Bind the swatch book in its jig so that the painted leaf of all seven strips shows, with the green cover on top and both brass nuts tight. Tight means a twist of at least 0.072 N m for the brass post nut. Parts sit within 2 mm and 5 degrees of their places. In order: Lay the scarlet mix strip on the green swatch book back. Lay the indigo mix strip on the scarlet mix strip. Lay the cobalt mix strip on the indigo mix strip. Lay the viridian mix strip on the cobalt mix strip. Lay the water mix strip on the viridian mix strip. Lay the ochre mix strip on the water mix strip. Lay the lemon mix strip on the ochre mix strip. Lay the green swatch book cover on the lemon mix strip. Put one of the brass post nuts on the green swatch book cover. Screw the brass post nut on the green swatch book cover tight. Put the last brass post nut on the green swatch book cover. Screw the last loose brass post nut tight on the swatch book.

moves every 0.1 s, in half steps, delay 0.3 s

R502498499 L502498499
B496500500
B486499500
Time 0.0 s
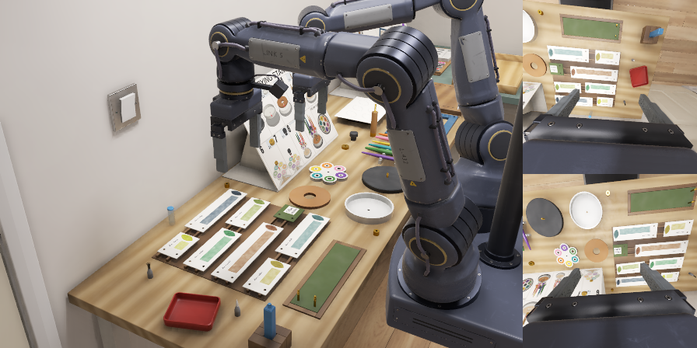C529 R526633551500600500449500414110e604561551 L485623486500600500449500414110e546562436

B479498500
B481498500
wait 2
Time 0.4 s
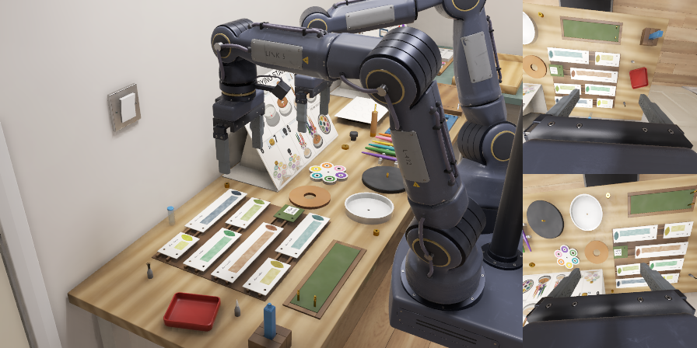C529 R529633550501600500449500414110e606561550 L488624485501600500449500414110e548562435

R495504504
hold
hold
hold
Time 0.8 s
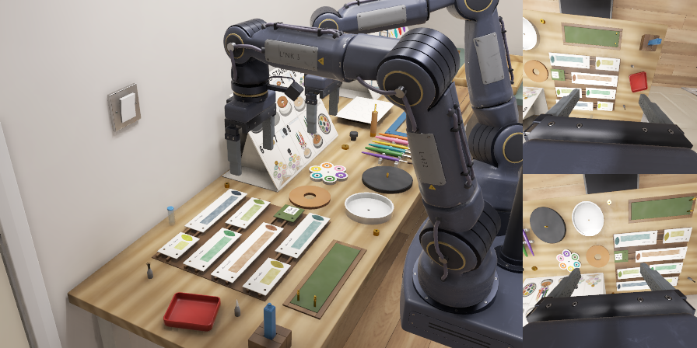C529 R532633548500600500449500414110e610561548 L491623483500600500449500414110e552562433

hold
hold
R503498503 L502502499500502500460
R507498508 L503506501500506500460
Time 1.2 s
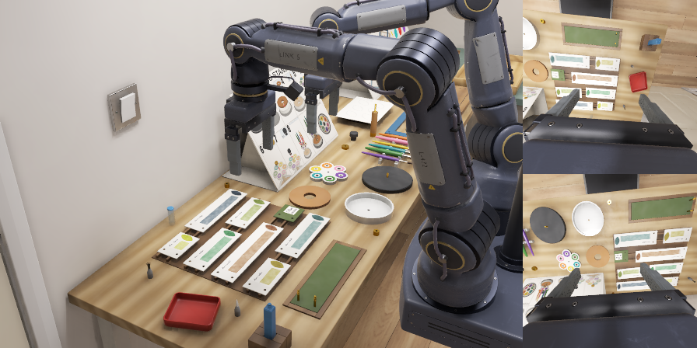C529 R533633548500600500449500414110e610561548 L491623483500600500449500414110e552562433

R518498523 L499520503500516500460
R528500538 L494536507500528500500
R537500556 L491558510501544502500
R544498569 L488578513501558502469
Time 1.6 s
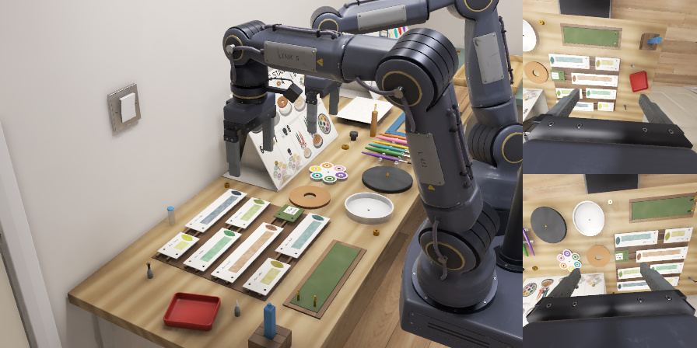C529 R534633549500600500449500414110e610561548 L491624483500600500446500416110e552562433

R549498575 L486590514500566500500
R550500577 L482596514500572500500
R547500576 L482596514501574502500
R549498575 L482598515501574502500
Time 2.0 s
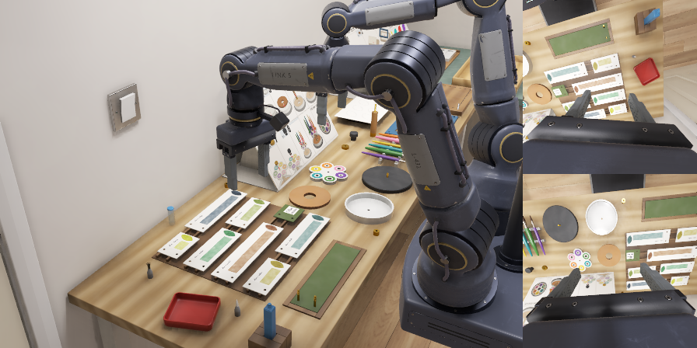C529 R541633562500600500449500414110e617560552 L488639485500600500420500440067e548563435

R552498578 L484600515501574502500
R549498575 L484596515500572500500
R549498575 L484592513500568500500
R550500577 L484590513501564502500
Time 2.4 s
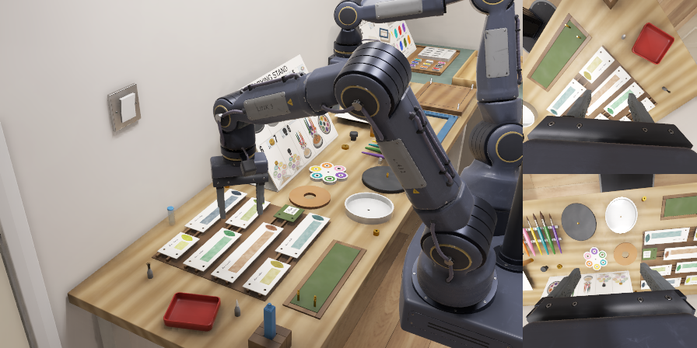C529 R553633581500600500449500414110e626560557 L484663489500600500400500498067e535570440

R549500575 L488578509501550502500
R547498572 L493568505501536502500
R539498560 L495552504501522502500
R532498548 L498542501500510500500
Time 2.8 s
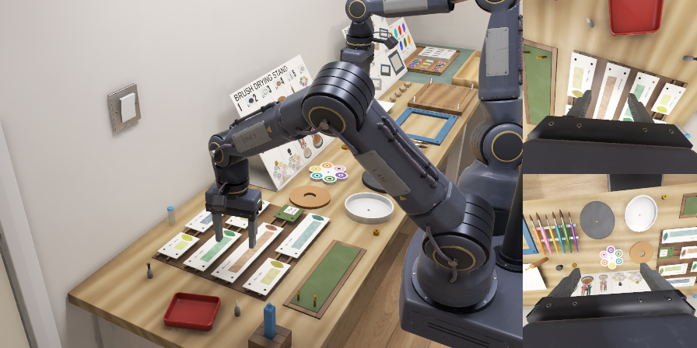C529 R561633595500600500449500414110e629560559 L480680491500600500408500539067e526577444

R520498529 L500524500
R509500512 L502512499
R505500502
hold
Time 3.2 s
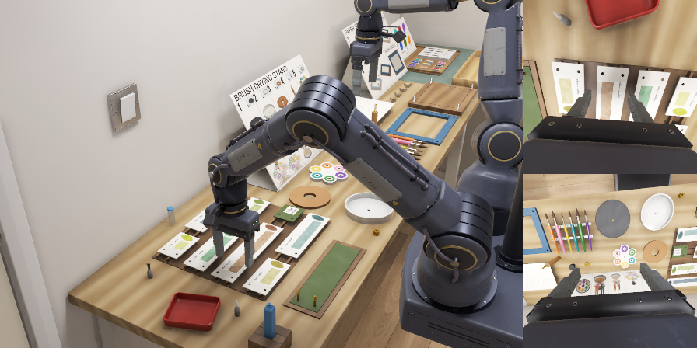C529 R569633608500600500449500414110e630561561 L479692492500600499414500551067e520584446

hold
hold
hold
R501498497
L501498497
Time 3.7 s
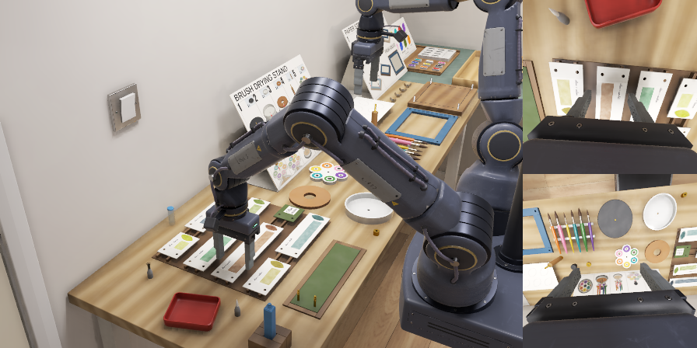C529 R569633609500600500449500414110e630561561 L480692492500600500414500551067e519584447

R503498497
hold
L502498499
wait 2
R502498499 L502500499500502500500
L501504497
L499510498
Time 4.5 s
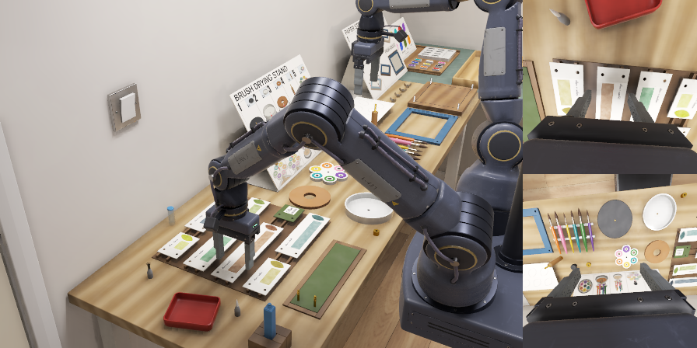C529 R569633608500600500449500414110e630561561 L480692492500600500414500551067e520584446

L499514498
L499512498
L499508498
hold
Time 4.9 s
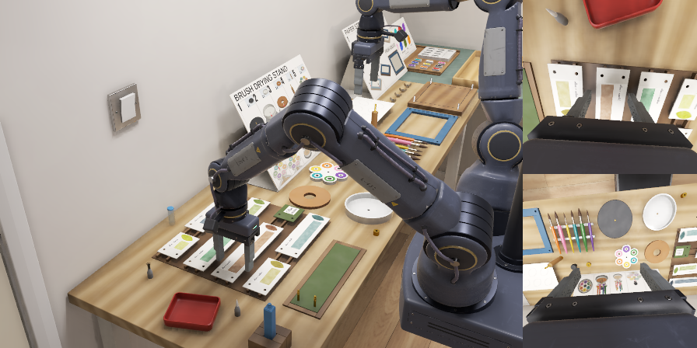C529 R569633608500600500449500414110e630561561 L479694492500600500414500552067e519585447

hold
L502498499501500502460
L502498499502500499460
L502498499500500500460
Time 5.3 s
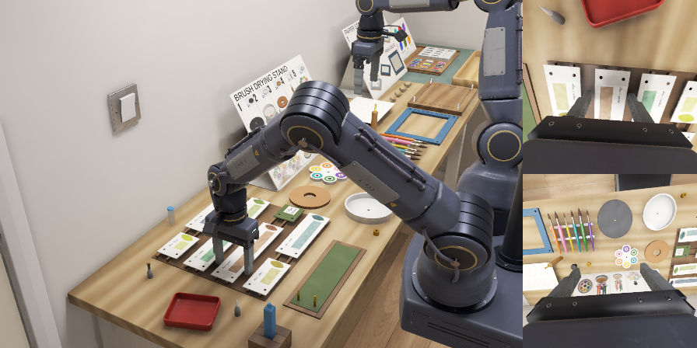C529 R569633608500600500449500414110e630561561 L479695492500600500414500552067e518585447

L502500499500500500460
L502498499500500500490
L502496499500500500490
L502490499500500500490
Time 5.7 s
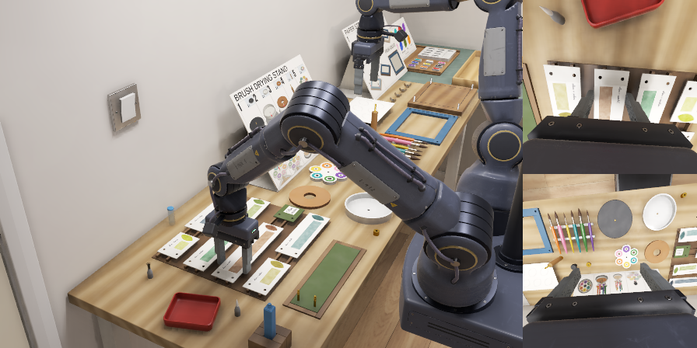C529 R569633608500600500449500414110e630561561 L479695492500600500414500552057e518585447

L509478494
L518466491
L541464479
L564470466
L586482456
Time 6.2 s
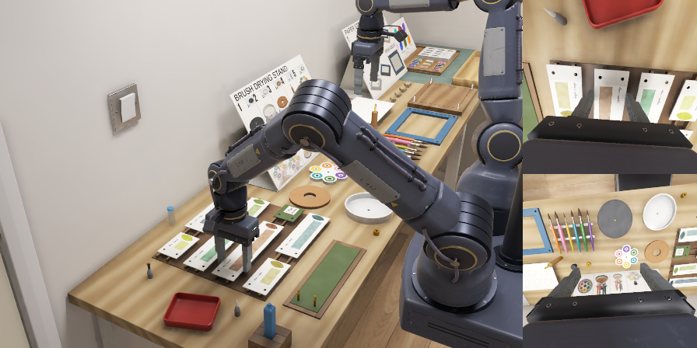C529 R569633608500600500449500414110e630561561 L480693492500600500414500552057e519584446

L595492452
L596498449
L598500449
L591500452
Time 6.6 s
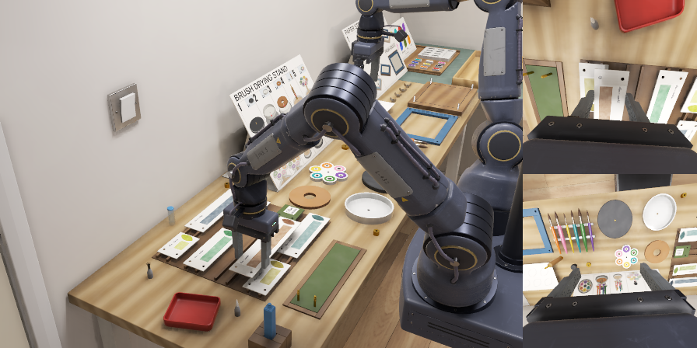C529 R569633608500600500449500414110e630561561 L495687484500600500414500552057e531573438

L582500457
L564502466
L545506478
L523508489
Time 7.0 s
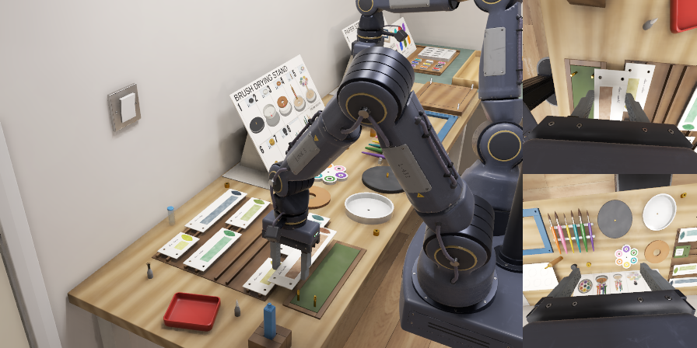C529 R569633608500600500449500414110e630561561 L512687475500600500414500552057e539568434

L510506494
hold
hold
hold
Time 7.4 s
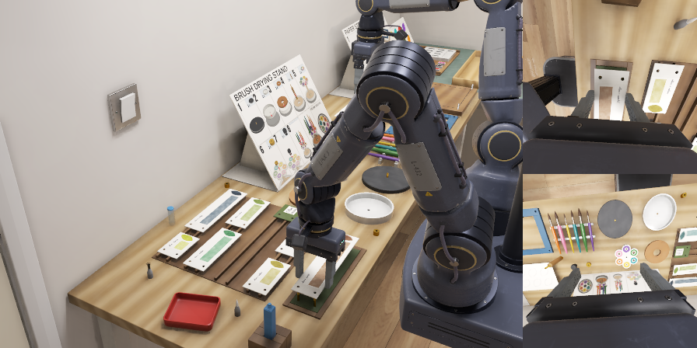C529 R569633608500600500449500414110e630561561 L522688471500600500414500552057e544566431

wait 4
L500500500
L499500503500502500500
L499502503
L500504500
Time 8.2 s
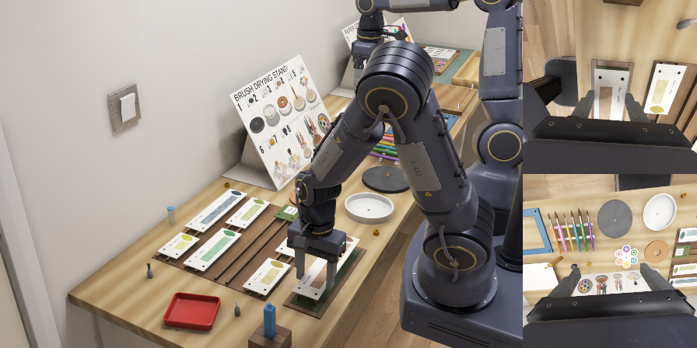C529 R569633608500600500449500414110e630561561 L523689470500600500414500552057e544566431

L502506499
L502508499
L502514499
L502518499
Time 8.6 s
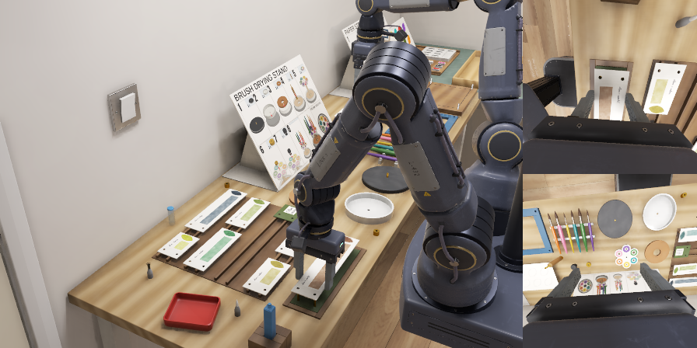C529 R569633608500600500449500414110e630561561 L522690471500600500415500552057e543566432

L502522499
L502522499
L502516499
L501510497501500502514
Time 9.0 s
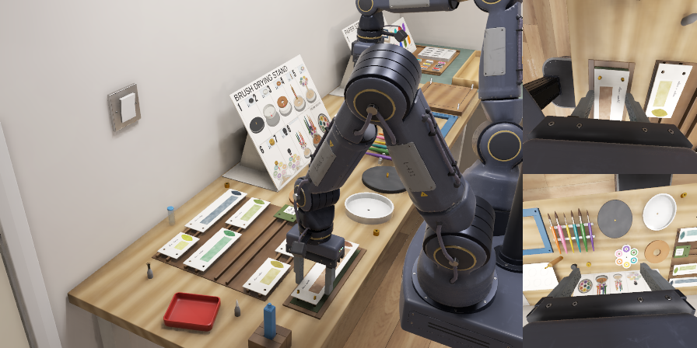C529 R569633608500600500449500414110e630561561 L522694471500600500415501552057e539568434

L501504497501500502510
L502500499
hold
hold
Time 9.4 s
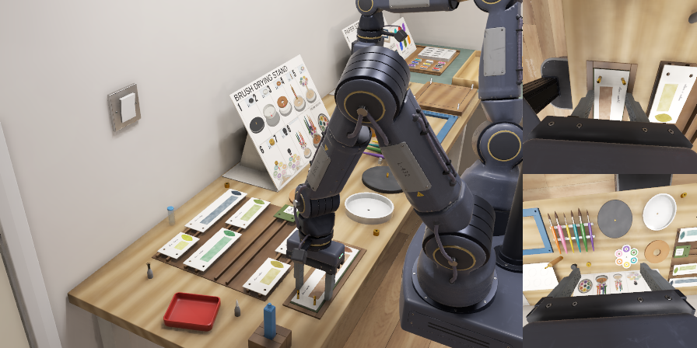C529 R569633608500600500449500414110e630561561 L522697471500600500415500552058e537569436

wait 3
L502496499
L500490500
L497478503
L491466510
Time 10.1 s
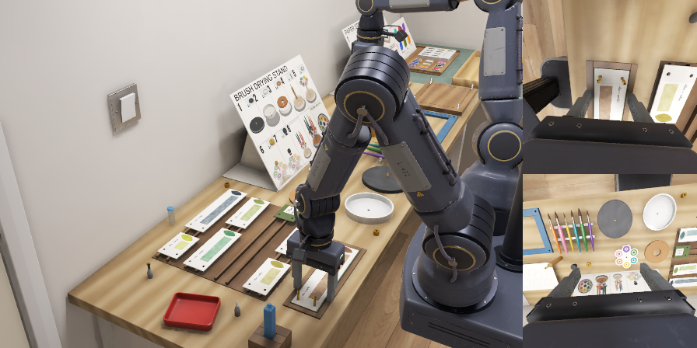C529 R569633608500600500449500414110e630561561 L522696471500600500415500552067e537569436

L475466529
L457474549
L441484568
L434492578
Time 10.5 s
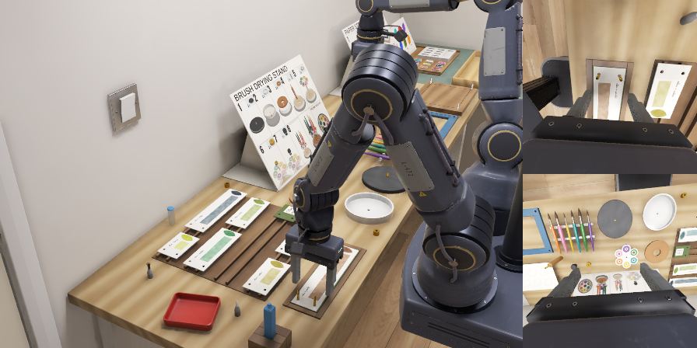C529 R569633608500600500449500414110e630561561 L521692472500600500415500552067e540568434

L433498580
L430500579
L428500580
L430498579
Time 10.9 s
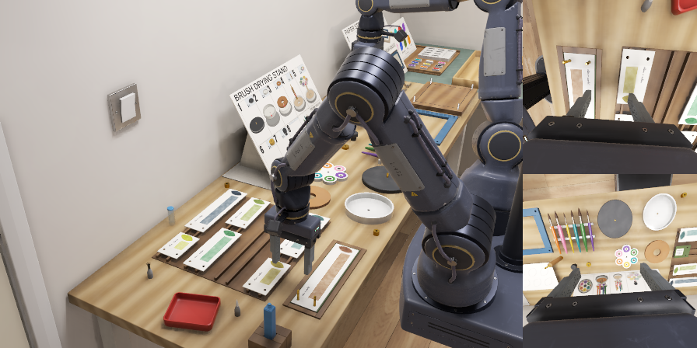C529 R569633609500600500449500414110e630561561 L507688487500600500415500552067e532573442

L429498582
L431500581
L433500580
L428498580
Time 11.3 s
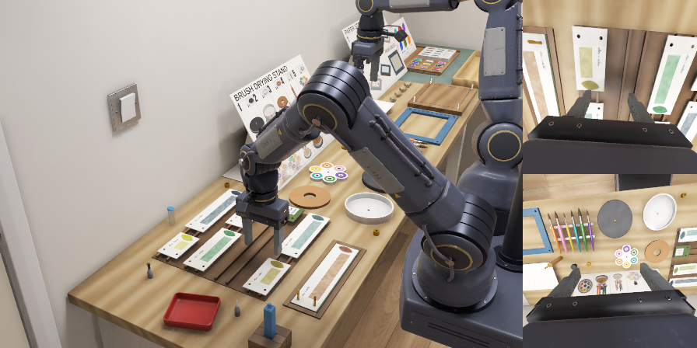C529 R569633608500600500449500414110e630561561 L492689504500600500415500552067e522582454

L430498579
L432500578
L433500576
L437502570
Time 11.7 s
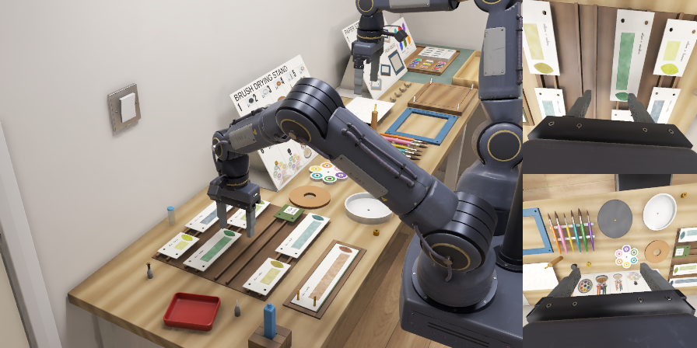C529 R569633609500600500449500414110e630561561 L476689522500600500415501552067e515594467

L453510551501498502500
R501498497 L470516533
L484514515
L494508502
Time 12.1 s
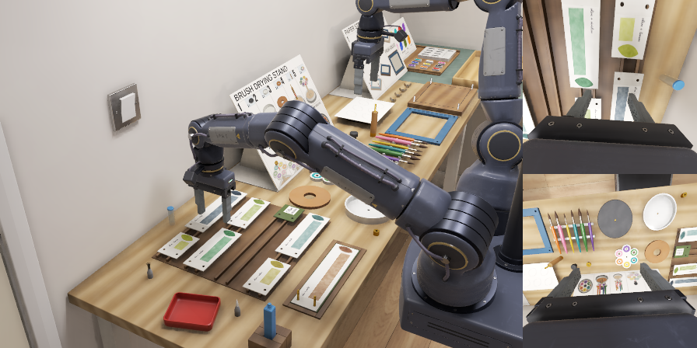C529 R569633609500600500449500414110e630561561 L464689536500600499415501552067e512607479

hold
hold
hold
L501500497
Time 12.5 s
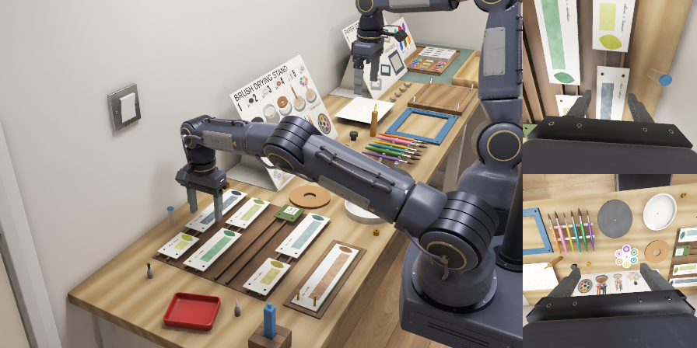C529 R569633609500600500449500414110e631561561 L459692540500600500414500552067e512616485

L499504498
L499510496
L499514496
L500512496
L501508497
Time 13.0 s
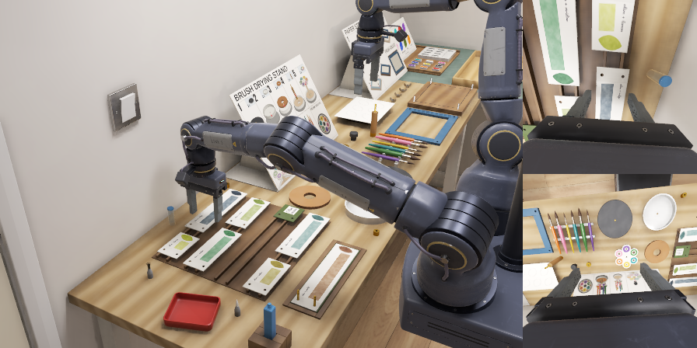C529 R569633609500600500449500414110e630561561 L459693540500600500414500552067e512617485

hold
hold
L501498497502500499460
L501498497502500499460
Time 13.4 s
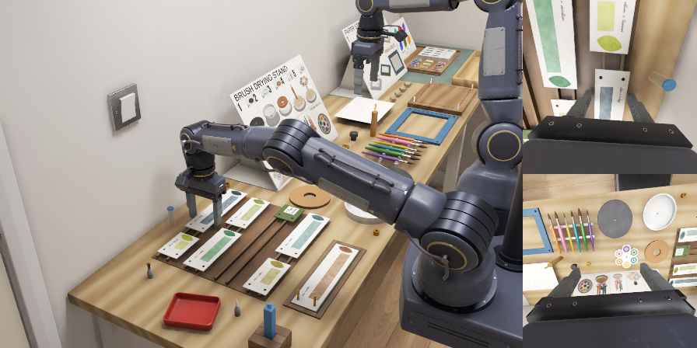C529 R569633609500600500449500414110e630561561 L459695540500600500414500552067e511617485

L501498497500500500460
hold
hold
hold
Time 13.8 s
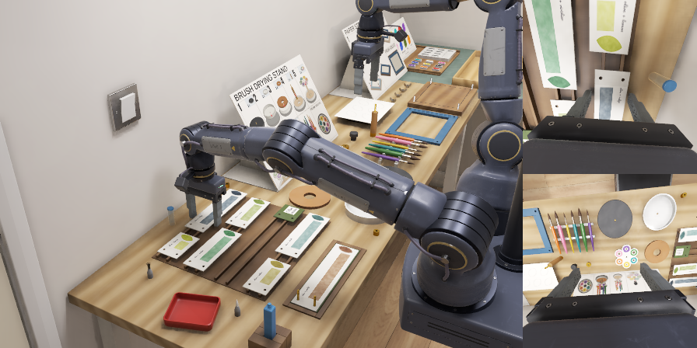C529 R569633609500600500449500414110e630561561 L459695540500600500414500552067e511617484

hold
hold
L502498499500500500490
L502498499500500500490
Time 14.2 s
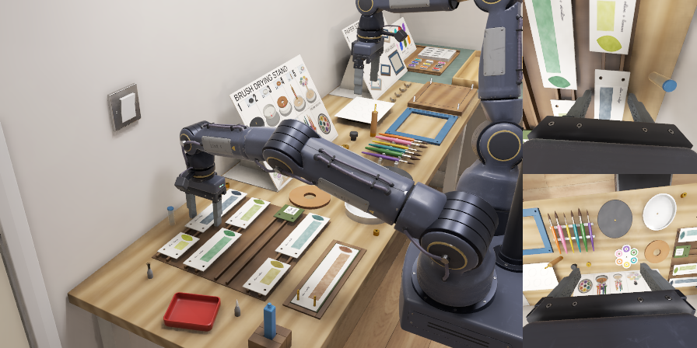C529 R569633609500600500449500414110e630561561 L459695540500600500414500552061e511618484

L502498499500500500490
L501496497
L501490497
L506476493
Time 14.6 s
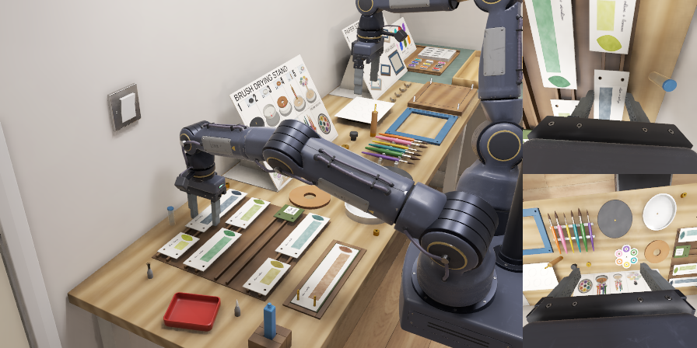C529 R569633609500600500449500414110e630561561 L459695540500600500414500552057e511618485

L514464486
L530462467
L545470446
L560482429
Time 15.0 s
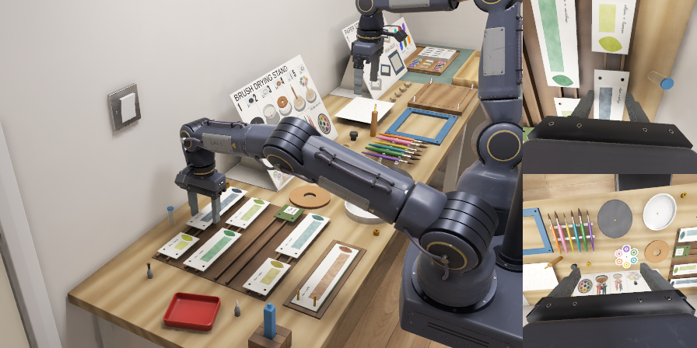C529 R569633609500600500449500414110e630561561 L460691539500600500414500552057e512613483

L570492421
L574498419e518434426
L575498417
L575498417
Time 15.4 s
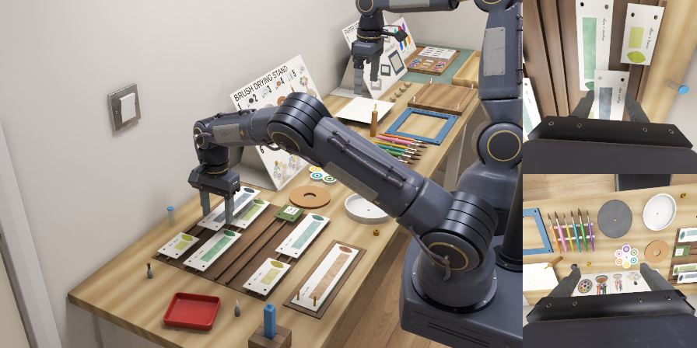C529 R569633608500600500449500414110e630561561 L470687528499600500414499552057e514599472

L574498419
L575500417
L575500417
L574498415
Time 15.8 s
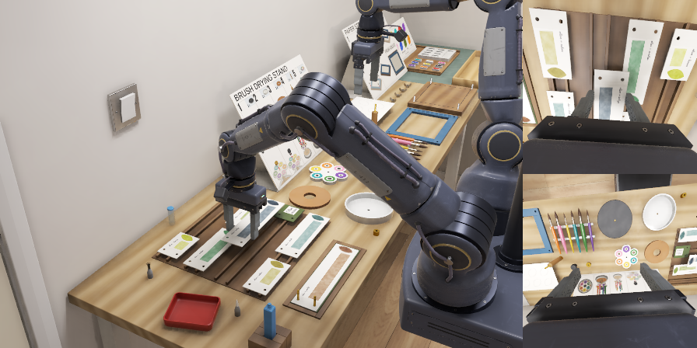C529 R569633608500600500449500414110e630561561 L485687511499600500414499552057e519585457

L573498418
L574498419
L573500418
L567500424
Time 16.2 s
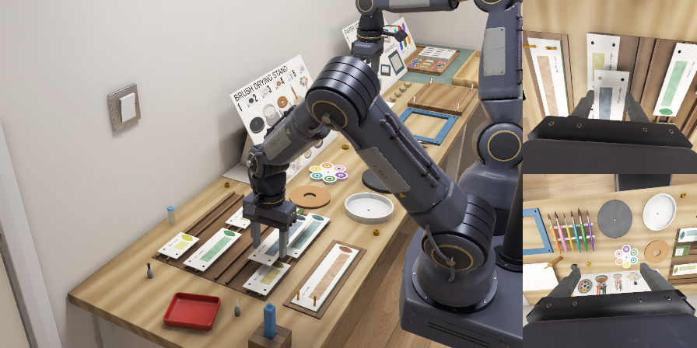C529 R569633608500600500449500414110e630561561 L501687493500600500414499552057e528575445

L560500434
L548502447
L533506463
L516508481
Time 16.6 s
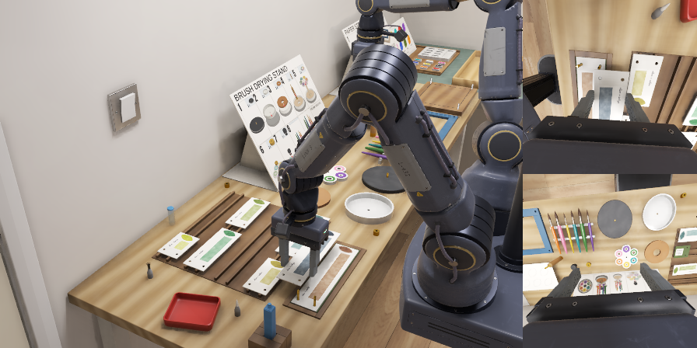C529 R569633608500600500449500414110e630561561 L516687477500600500414500552057e539568435

L505506491
L503502497
hold
hold
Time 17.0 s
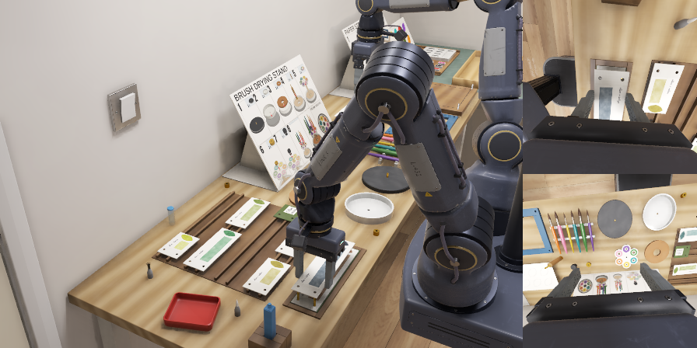C529 R569633608500600500449500414110e630561561 L522689470500600500414500552057e544566431

hold
L500500500
L500502500
L500504500500502500500
L502506499
L502506499
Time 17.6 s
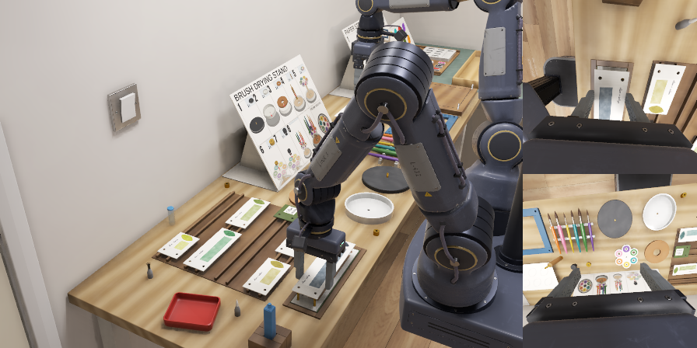C529 R569633608500600500449500414110e630561561 L522689470500600500414500552057e543566431

L502508499
L502512499
L502516499
L502518499
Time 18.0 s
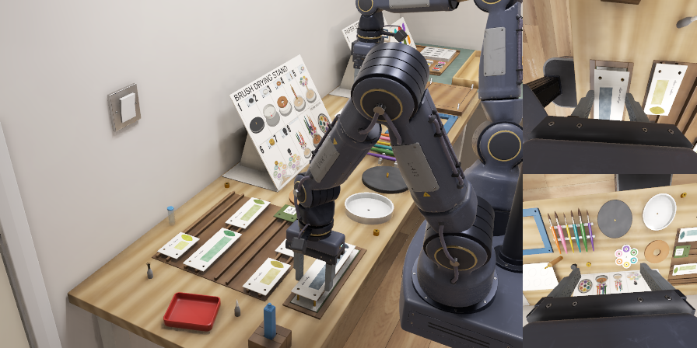C529 R569633608500600500449500414110e630561561 L522690471500600500415500552057e542567432

L502520499
L501514497
L501508497501500502514
L502502499501500502510
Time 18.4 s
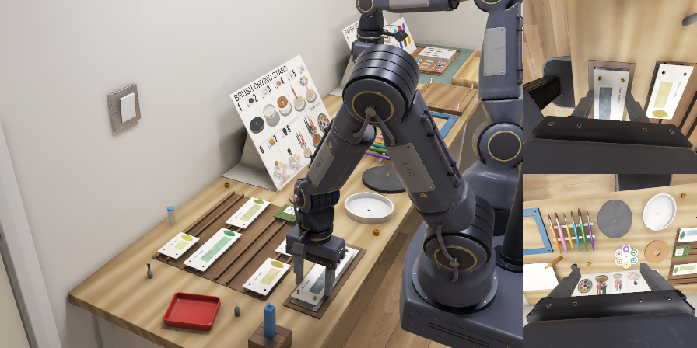C529 R569633608500600500449500414110e630561561 L522694471500600500415500552057e539568434

hold
hold
hold
hold
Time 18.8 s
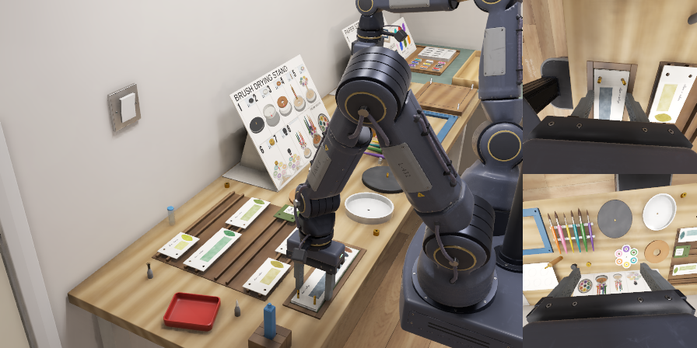C529 R569633608500600500449500414110e630561561 L522696471500600500415500552057e538569435

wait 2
L499496498
L500492500
L501480504
L500470511
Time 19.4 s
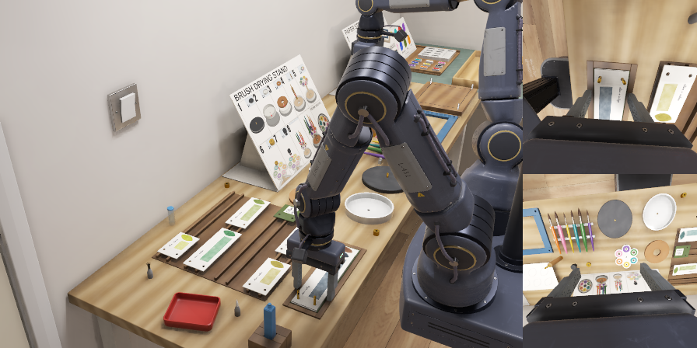C529 R569633608500600500449500414110e630561561 L522696471500600500415500552067e538569435

L495468532
L493474559
L490486579
L487494593500498500500
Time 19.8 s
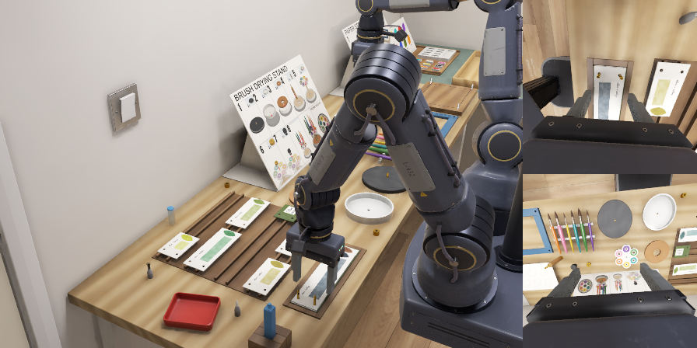C529 R569633608500600500449500414110e630561561 L521690474499600500415499552067e541567434

L486498600
L488498599
L489502592
L489506582
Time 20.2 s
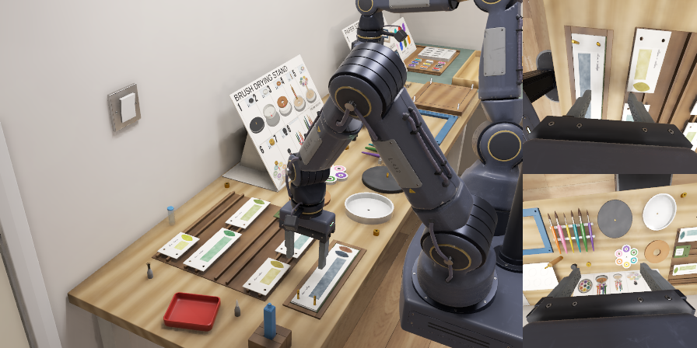C529 R569633608500600500449500414110e630561561 L519689490500600500414500552067e536569441

L492512557
L495514536
L498512516
L499508503
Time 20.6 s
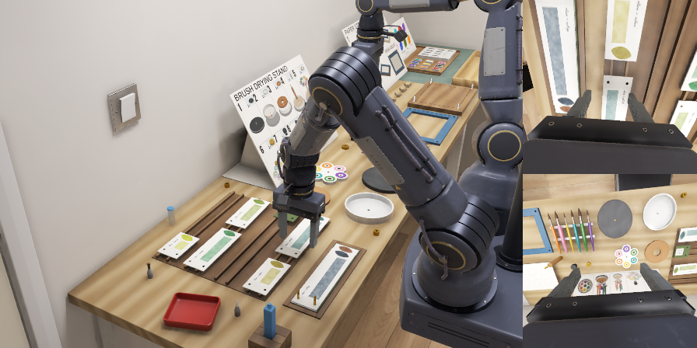C529 R569633609500600500449500414110e630561561 L516690509500600500414500552067e530574455

hold
hold
hold
L502502499
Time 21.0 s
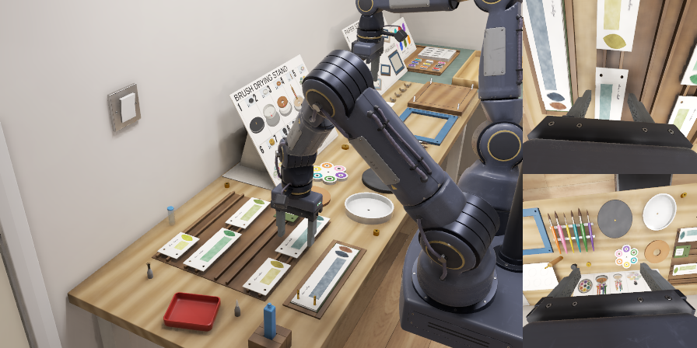C529 R569633608500600500449500414110e630561561 L515692512500600500414500552067e528577460

L502504499
L501510497
L501516497
L501514497
L499506498
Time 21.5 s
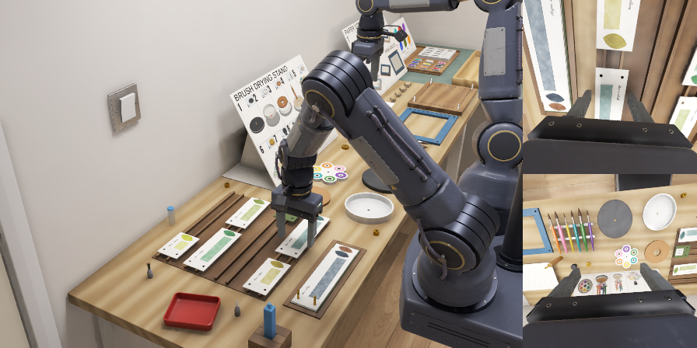C529 R569633609500600500449500414110e630561561 L515693513499600500414500552067e528577460

L501502497
hold
hold
L500498500500500500460
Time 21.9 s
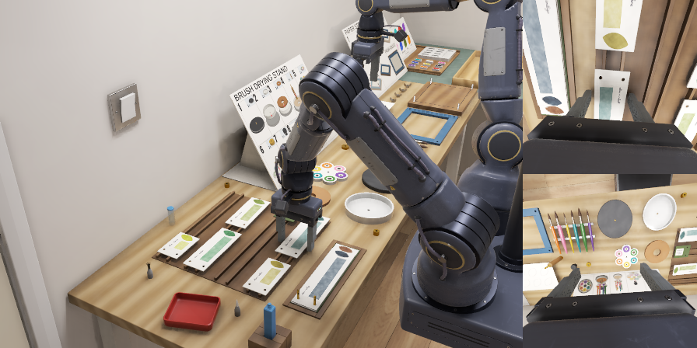C529 R569633609500600500449500414110e630561561 L515696512500600500414500552067e527579461

L500498500500500500460
L502498499500500500460
hold
L501500497500500500460
L501500497500500500490
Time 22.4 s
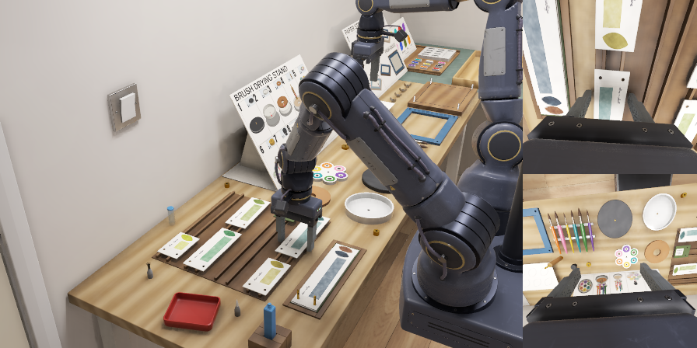C529 R569633609500600500449500414110e630561561 L515696512500600500414500552067e527579461

L501498497500500500490
L501496497500498500490
L501492497
L500480496
L502468488
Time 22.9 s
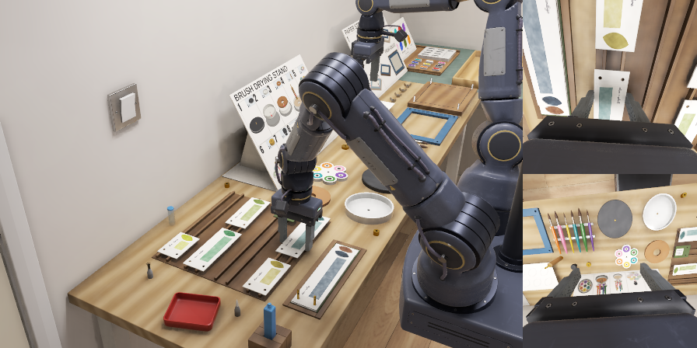C529 R569633609500600500449500414110e630561561 L515696512500600500414500552057e527579461

L506464465
L511468442
L513478419
L517490405
